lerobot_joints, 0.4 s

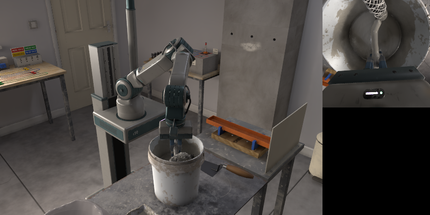R joints -15 52 -66 83 -132 -79 -9, 584 -209 1001, -3 4 -100, -72 -70 -1, 11. Torso joints 509. Base. Camera 1146 -819 1567, -65 63 -42, 70 71 -2
{"j1.pos": -15.0, "j2.pos": 51.8, "j3.pos": -66.4, "j4.pos": 83.2, "j5.pos": -131.9, "j6.pos": -79.2, "j7.pos": -8.9, "grip.pos": 10, "t1.pos": 509.5, "forward.pos": 0.0, "left.pos": 0.0, "turn_left.pos": 0.0}

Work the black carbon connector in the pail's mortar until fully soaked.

{"j1.pos": -15.0, "j2.pos": 53.8, "j3.pos": -64.4, "j4.pos": 85.7, "j5.pos": -130.7, "j6.pos": -77.1, "j7.pos": -9.8, "grip.pos": 0, "t1.pos": 509.4, "forward.pos": 0.0, "left.pos": 0.0, "turn_left.pos": 0.0}
